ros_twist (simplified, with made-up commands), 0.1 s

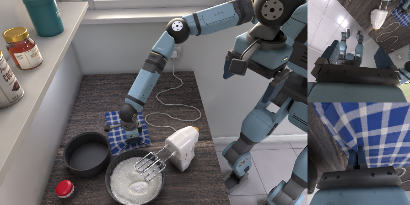R 720 -409 17, 2 5 -100, -36 -93 -5, 3. L 588 -43 530, 0 0 -100, 0 -100 0, 94. Camera 982 139 842, -41 -58 -70, -81 59 -2

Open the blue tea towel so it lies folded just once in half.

right_twist: {linear: {x: -0.002, y: -0.011, z: 0.042}, angular: {x: -0.04, y: 0.02, z: 0.04}}
right_gripper: {position: 0.005}
left_twist: {linear: {x: 0.000, y: 0.000, z: 0.000}, angular: {x: 0.00, y: 0.00, z: 0.00}}
left_gripper: {position: 0.094}
